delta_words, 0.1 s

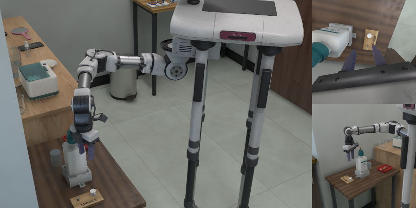R -259 1000 1251, 0 100 1, 77 1 -64, 44. Base. Camera 1204, 0 53 85, 100 -1 0

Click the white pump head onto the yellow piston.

R right 8 down 36 near 10 ccw 27 B500500500
